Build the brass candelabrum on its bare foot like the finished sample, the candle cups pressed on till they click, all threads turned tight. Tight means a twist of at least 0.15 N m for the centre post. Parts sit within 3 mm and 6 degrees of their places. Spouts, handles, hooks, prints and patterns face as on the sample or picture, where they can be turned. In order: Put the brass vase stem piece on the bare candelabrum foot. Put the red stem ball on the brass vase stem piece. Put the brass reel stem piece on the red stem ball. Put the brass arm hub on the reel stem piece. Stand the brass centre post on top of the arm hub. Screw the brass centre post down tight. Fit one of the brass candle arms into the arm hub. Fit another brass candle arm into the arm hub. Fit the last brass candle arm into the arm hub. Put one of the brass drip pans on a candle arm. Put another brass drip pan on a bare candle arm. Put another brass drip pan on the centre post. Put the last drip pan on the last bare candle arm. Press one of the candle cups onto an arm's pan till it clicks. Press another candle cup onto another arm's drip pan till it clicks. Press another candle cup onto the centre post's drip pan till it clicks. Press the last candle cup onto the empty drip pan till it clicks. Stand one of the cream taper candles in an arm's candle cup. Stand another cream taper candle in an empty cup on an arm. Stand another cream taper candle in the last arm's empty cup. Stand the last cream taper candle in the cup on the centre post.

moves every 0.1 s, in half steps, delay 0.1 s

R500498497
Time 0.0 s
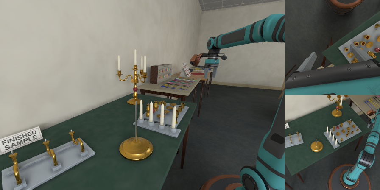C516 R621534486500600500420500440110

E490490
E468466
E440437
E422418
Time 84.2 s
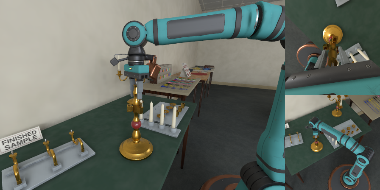C516 R492539377500600499434501575037

R503498500500358500500
R503496501500358500500
R503498501500358500500
R502498500500358502500
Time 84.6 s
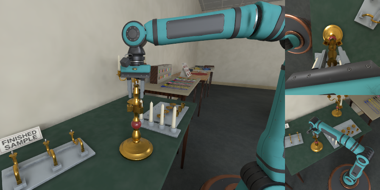C516 R492539377501600500400501505037

R502498498500356502500
R502496499500356502500
R504496500499356502500
R504496501500358500500
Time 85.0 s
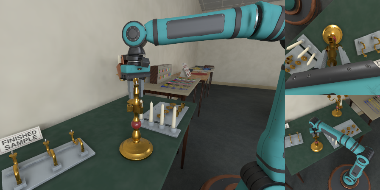C516 R491539377500600500428500431037

R503498500500358500500
R502498499500358500500
R502498499498358501500
R504498500498358500500
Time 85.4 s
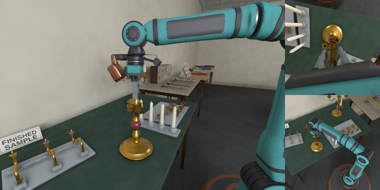C516 R491539377500600500499500400037

R504496500498358500500
R502496499500356500500
R503496499500356500500
R503498500499356502500
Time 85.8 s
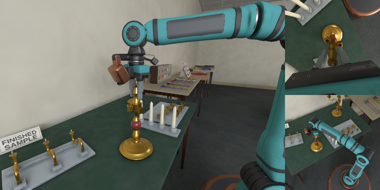C516 R492539377500600500572500430037

R503498500498358501500
R503498501498358501500
R502498499500358500500
R502498500500358500500
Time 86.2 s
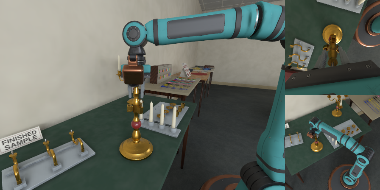C516 R492539377500600499600500503037

R502498498500358500500
R503496499500378500500
R503496499500420500500
R503496500500460500500
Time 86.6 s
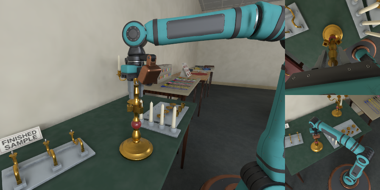C516 R491539377500600500571500571037

hold
hold
hold
R503498500500502500481
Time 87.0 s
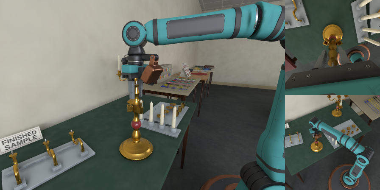C516 R491539377500600500563500578037

hold
hold
hold
R502498499500520500500
R502498499500562500490
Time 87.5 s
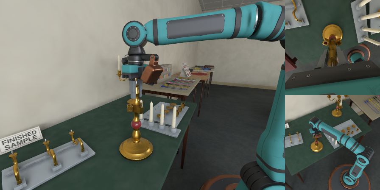C516 R492539377500600499563500578026

R502498499500604500500
R501498499500630500500
R503498500500640500500
R503498499501644498500
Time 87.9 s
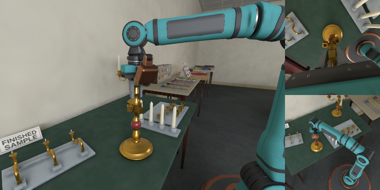C516 R492539377500600499590500543026

R502498499500644498500
R502498498500644498500
R502498498502644498500
R502498499501644497500
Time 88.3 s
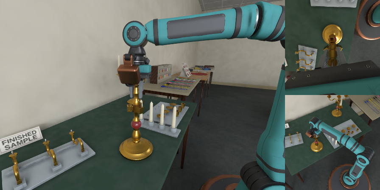C516 R492539377500600499593500465026

R502498499499644498500
R501498499500644500500
R501498498500644500500
R501498498500644500500
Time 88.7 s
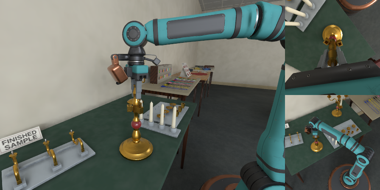C516 R492539377500600500539500408026

R502498498500642500500
R502498498500642500500
R502498500500644500500
R502498499500644500500
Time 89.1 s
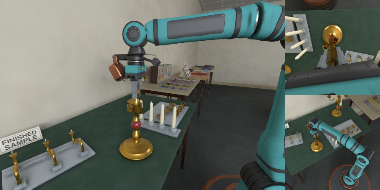C516 R492539377500600500461500408026

R502498499500644500500
R501498499500644500500
R501498498501644498500
R503498499501644498500
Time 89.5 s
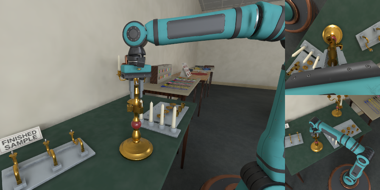C516 R492539377500600499406500465026

R502498498500644498500
R502498500500644498500
R502498500500644498500
R502498499499642498500
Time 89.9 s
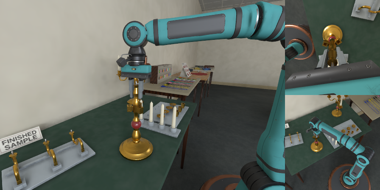C516 R492539377500600500410500543026

R502498499499622498500
R503498500500580497500
hold
R503498499
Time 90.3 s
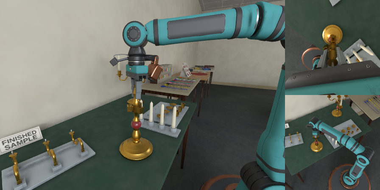C516 R492539377500600500459500591026

R503498499500504500500
hold
hold
R503498499500500500511
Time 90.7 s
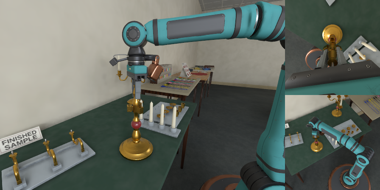C516 R492539377500600500464500593026

hold
hold
hold
R503498499499496502500
R503498499499460502500
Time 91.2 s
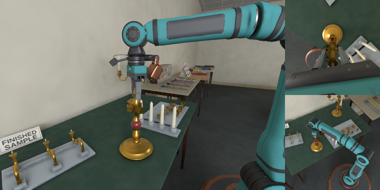C516 R492539377501600500464500593037

R503498499500416500500
R503496499500380500500
R503496499500362500500
R503496500499358502500
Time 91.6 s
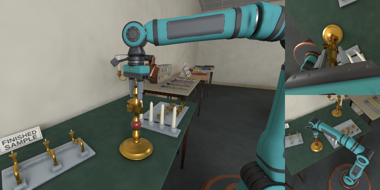C516 R491539377500600500427500568037

R503498500498356501500
R503498501500358500500
R502498500500358500500
R504498500500358500500
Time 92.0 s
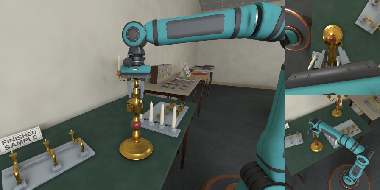C516 R491540377501600500400500495037

R504498499500358502500
R504498500499356502500
R503496499499356502500
R503496500499356501500
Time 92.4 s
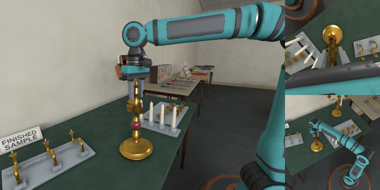C516 R492540377500600500435500424037

R503496500500358500500
R503498501500358500500
R502498500500358500500
R502498500498358500500
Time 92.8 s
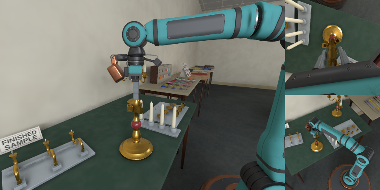C516 R492539377500600500499500400037

R502498498498358502500
R503496499497358501500
R503496499499356502500
R503496500500356500500
